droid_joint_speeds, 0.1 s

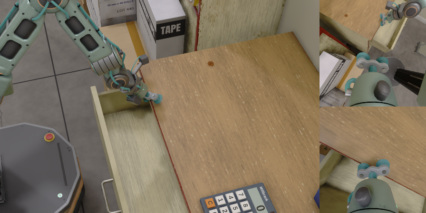R joints 143 -8 -10 125 -13 18 134, 555 -250 13, 59 2 -80, 60 -68 42, 40. L joints 145 31 57 113 30 -30 116, 494 47 217, 20 -55 -81, -96 -28 -4, 40. Torso joints 603. Camera 298 -1190 1254, 17 58 -80, 96 -28 1

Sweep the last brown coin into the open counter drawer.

[0.20, -0.07, 0.05, -0.18, 0.04, -0.37, 0.13, 0.00, 0.00, 0.01, 0.00, 0.01, 0.00, 0.00, 0.00, 0.00, 0.001]
